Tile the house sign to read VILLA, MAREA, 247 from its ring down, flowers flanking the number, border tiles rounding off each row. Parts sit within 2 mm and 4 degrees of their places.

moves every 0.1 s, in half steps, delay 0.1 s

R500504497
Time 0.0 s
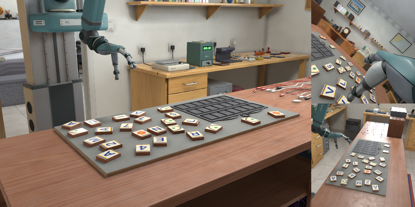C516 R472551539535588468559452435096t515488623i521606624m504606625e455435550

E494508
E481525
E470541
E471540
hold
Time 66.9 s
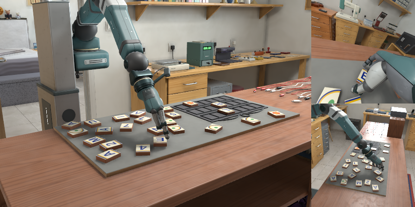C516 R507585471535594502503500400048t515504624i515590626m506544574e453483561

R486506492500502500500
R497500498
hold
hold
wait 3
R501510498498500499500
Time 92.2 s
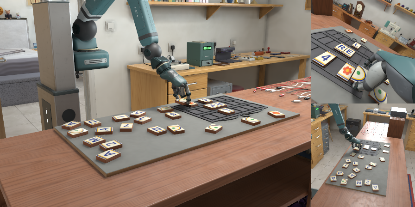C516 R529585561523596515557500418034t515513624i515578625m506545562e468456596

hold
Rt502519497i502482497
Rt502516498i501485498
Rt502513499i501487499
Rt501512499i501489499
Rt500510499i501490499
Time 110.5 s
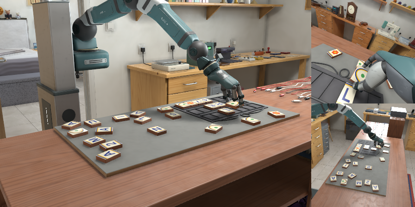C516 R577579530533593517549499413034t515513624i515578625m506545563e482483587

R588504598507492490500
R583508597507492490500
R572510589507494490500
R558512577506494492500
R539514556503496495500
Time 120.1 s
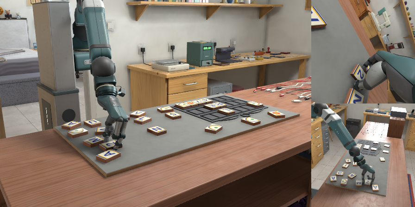C516 R468591461477596482561500421025t515518625i515573626m506544575e440483556

Rt501510497i501489497m500500497
Rt502518495i503482494
Rt502521495i503481494m500500497
Rt502519496i502484496m500500497
Rt502521495i502482495m500500497
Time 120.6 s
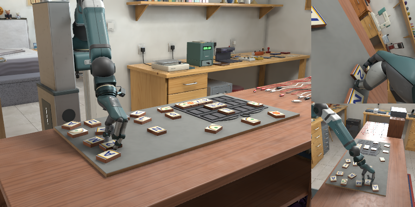C516 R468591461477596482561499421022t514520624i516569625m506544572e440483556

R500500500i502481495m500500497
Rm500500497
Rt502518496i502484496m500500497
R500494500t501512498i501490498m500500497
R500488500t501510499i501491499m500500497
R500478500i501491498m500500497
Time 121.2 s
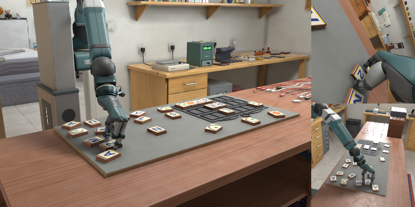C516 R468591461477596482561500421022t514520624i515570625m506544566e440483556

R503472502
R521470508499494502500m500501498
R545472519494484505500
R574476534490474508500
R593480548488466511500
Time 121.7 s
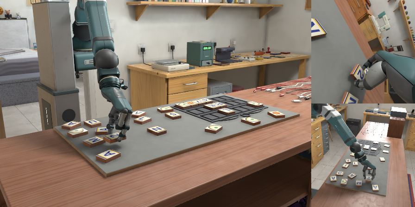C516 R473584463477595479565499424023t514520625i515570625m506545563e441478559

R606486557485462511500
R611490565482460512500
R612494571480460511500
R611498575480460511500
R607502580480460511500
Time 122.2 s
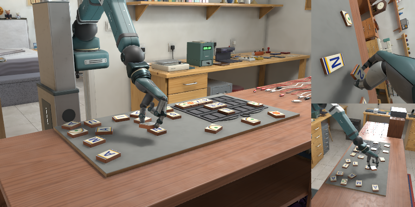C516 R499580477478588457587497451023t515520625i515570625m506545563e453472567

R601506583481462509500t501510498
R587510578483466507500t501511498i502489498
R571514567484472506500t501510498i502491498
R550516547489480505500
R531516529493488503500
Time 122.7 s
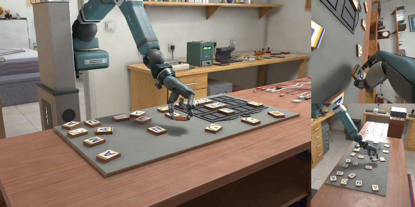C516 R522581494488578439598499479023t515520624i515570625m506545563e464472575

R516510516497494500500
Ri500490498
hold
hold
R498512499t500508499i501492499
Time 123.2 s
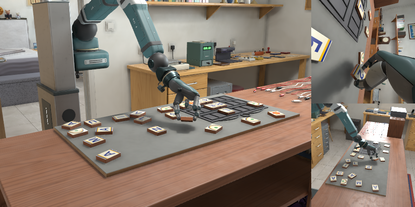C516 R528584499492575435599500487023t515520624i515570625m506545563e467473576

R497524498503502500500t500506499i501493499m500500501
R498524499t500505499i501494499m500500502
R501514498m500499503
R500510497t500505499i501495499m500499503
R499510494497500500500
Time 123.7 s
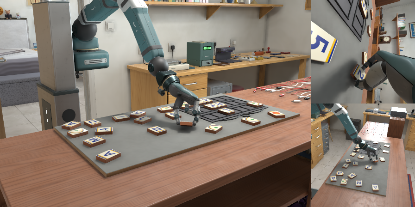C516 R527588499491576436599500486023t515520624i515570626m506545564e467476575

R499512494m500500502
R498512496t500504500i500497500
R498508499t500501500i500499500m500500499
Rt500499500i500501500m500500499
Rt500497500i500503500
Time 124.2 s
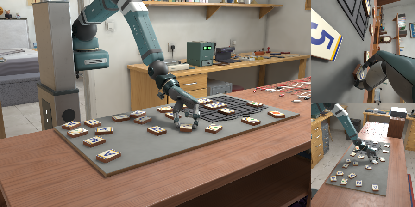C516 R527591498491575435599500486024t515519624i515571626m506544567e468478573

Rt500495500i500505500
Rt500491500i500510500m500500504
Rt500495500m500500506
Rt501498500i500505500m500500506
Rm500500504
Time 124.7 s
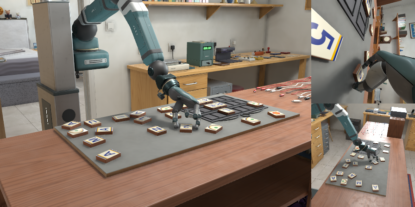C516 R527591498491575435599500486036t514511624i515580626m506544569e468478573

Rm500500503
hold
hold
R500496500
R500486500
R503478500501502498500
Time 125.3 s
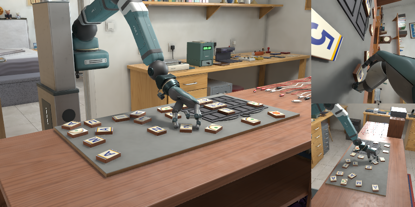C516 R527591498491575435599500486036t515512624i515581626m506544574e468478574

R511474498511508495500
R525474496521516491500
R541480494533526484500
R551488494541534480500
R558494494547540479500
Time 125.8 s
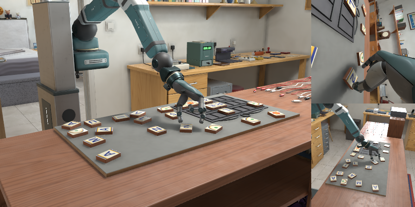C516 R532585498490585448597496475036t515512624i515581626m506544574e468476575

R562496495547542479500
R557500496541540483500
R547506496534536487500
R533508499524526490500
R522510501516518494500
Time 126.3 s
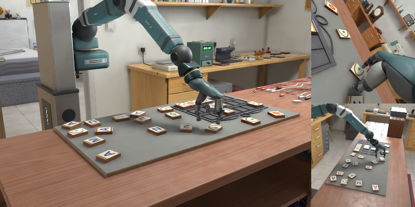C516 R545585498493598484582497444036t515512624i515581626m506544574e473487573

R512506501
hold
hold
hold
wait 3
R504502488494490505500
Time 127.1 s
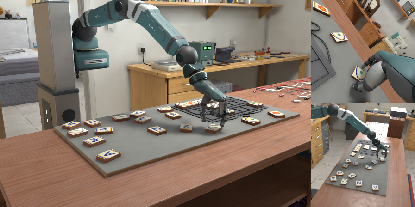C516 R549587498495600495576500435036t515512624i515581626m506544574e474491573

R507508480489482509500
R504514483491486506500
R502518494496494502500
R500516500
R499512502t500506500i500494500
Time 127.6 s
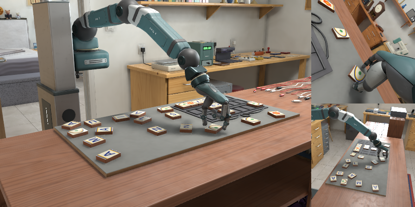C516 R550589495492599488581500442036t515512624i515581626m506544574e475496571

R500506500t500512500i500488500
Ri500488500
Rt500511500i500487500
Rt500501500i501495499
Rt501507498i502488497m500500498
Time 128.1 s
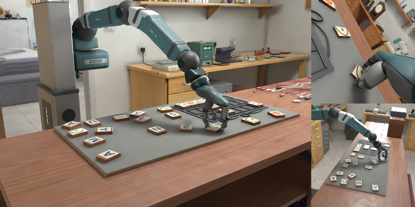C516 R550591495492599488581500442022t515522625i515573626m506544574e475497571

Rt501515496i503481494m500500497
Rt501519495i502480494
Rt501521495i502479494m500500497
Ri502480495m500500497
Rt502520495m500500497
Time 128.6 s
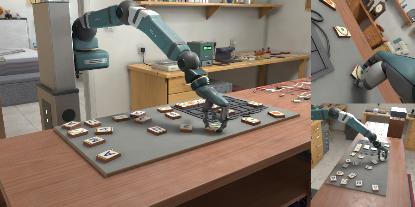C516 R550591495492599488581500442021t515521624i515570625m507544571e475497571

Rm500500497
R500500500
R500494500m500500497
R500488500
R501478498m500500497
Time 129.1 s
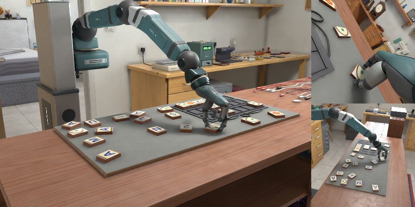C516 R550591495492599488581500442021t515522624i514571625m507544567e475497571

R500472500500498500500
R505476506493490503500
R514482512487480505500t501520495m500501498
R522484518479470509500
R526488523475462512500
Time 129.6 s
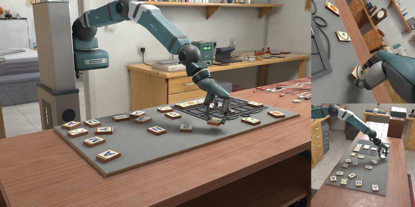C516 R552585496491598483585499448021t515522624i514571625m507544564e475493573

R526494523475462512500
R522502520476468510500
R517506514483476507500
R512506511488484506500
R507504507493492503500
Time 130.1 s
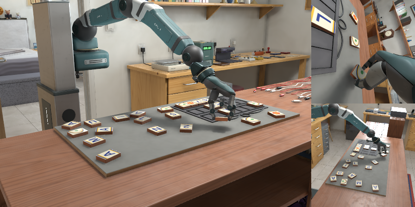C516 R557584500490591460597500476021t515522624i514571625m507545562e477490576

hold
hold
hold
R497512500497498500500t500516497i503483496
R496524502496496502500t500513498i503486497
R496524502t499511498i502488498
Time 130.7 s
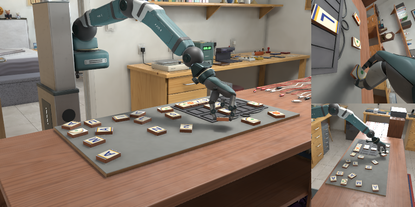C516 R558585501491589456598500480022t515522624i514571625m507545562e478491577

R500514500t500510498i501489498
R500508497498500499500t500509498i501490498
R500510497t501508498i501491498
R500512497
R500510497t501506499i501494499
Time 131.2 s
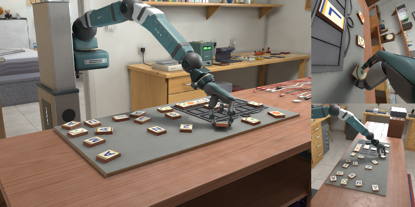C516 R558589500491589455598500481023t514520624i515571626m507545562e478493576

Rt500502500i500498500
Rt500499500i500501500
Rt500497500i500503500
Rt500495500i500505500
Rt500491500i500512500m500499505
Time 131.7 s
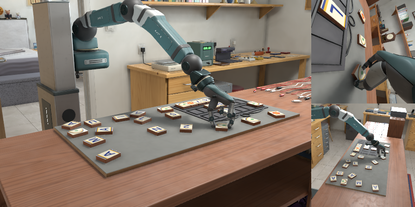C516 R558591500491589455598500481025t514519624i515572626m507545562e478494576

Rt500494500i500509500m500499506
Rt501497500i500505499m500501507
Rm500500506
Ri500499500m500500505
Rm500499504
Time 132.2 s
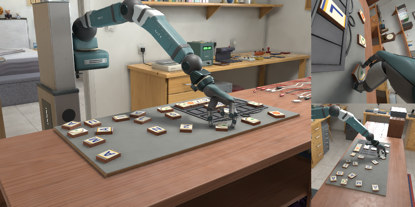C516 R558591500491589454598500481037t515512624i515582625m507545570e478494576

hold
R500498500
R500488500
R497476498500502500500t500494500i500506500
R483468483506512495500t500492500i500508500
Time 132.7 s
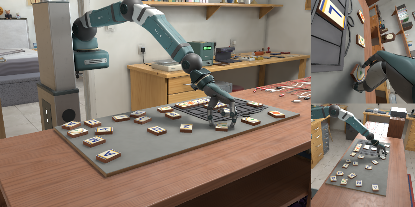C516 R558589500491589454598500481036t515512624i515581626m507544574e478494576

R464468468514526488500t500493500
R443470445519542479500
R422474430524554473500
R409476421527562468500
R403478419529564466500
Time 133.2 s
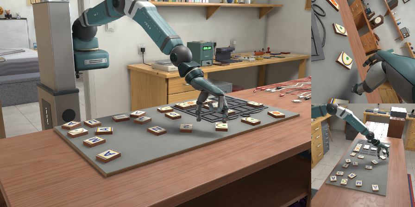C516 R544582488495596472585489449047t515505624i515589626m507544574e472488572

R398482419528566463500
R394488421525566461500
R393492423523566460500
R389494425523566460500
R384498428521566459500
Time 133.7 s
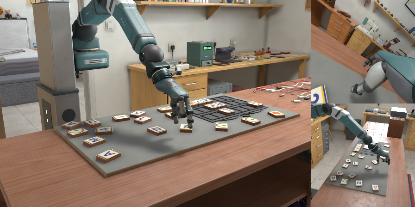C516 R521578470516598491541485410047t515504624i515589626m507544574e459484564

R383502433519564459500
R392506441515558464500
R407510452512548469500
R435514467508534479500
R459516481504520488500
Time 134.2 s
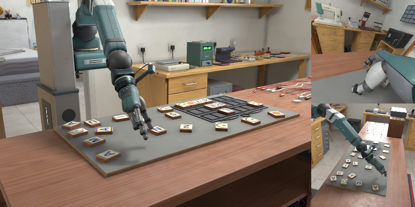C516 R493579453546588489481498402047t515504624i515589626m507544574e446485557

R480512491502508494500
hold
R496500499500500500500
hold
R500500500
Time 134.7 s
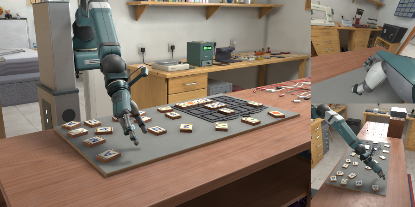C516 R489581452549586488475500403047t515504624i515589626m507544574e444487555

B506500501
B517500502
B530500503
B540500504
B550500505
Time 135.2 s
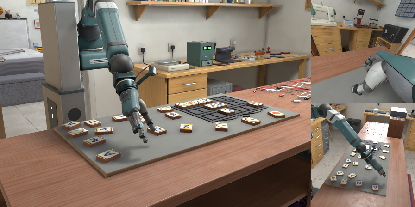C516 R495581455549586488475500403047t515504624i515589626m507544574e450487559

B557500506
B563500506
B566500506
B566500506
B564501507
